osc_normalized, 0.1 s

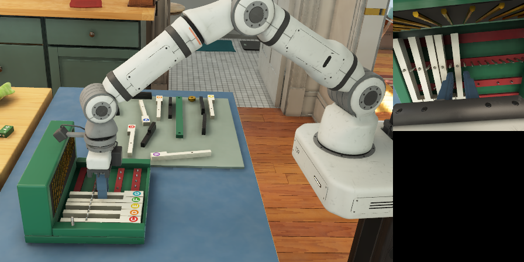R 706 136 929, 0 0 -100, -10 -100 0, 19. Camera 647 1046 1571, -15 -87 -47, -99 14 5

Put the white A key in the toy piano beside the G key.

[-0.006, -0.027, 0.073, -0.001, -0.006, -0.014, 0.66]
